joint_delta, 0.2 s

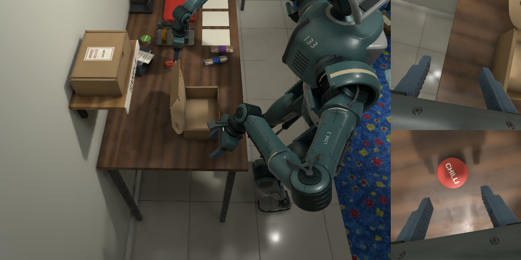R joints 94 44 -120 83 -90 56 -139, 552 -288 75, 18 0 -98, -2 -100 -1, 68. L joints 104 64 -123 137 -131 66 -96, 399 234 146, 47 0 -88, 0 -100 0, 68. Torso joints 408. Base. Camera 442 764 1078, 2 -54 -84, -100 0 -2

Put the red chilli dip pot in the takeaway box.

R466473505446507481479500 L500500500499500500500500 B500500500
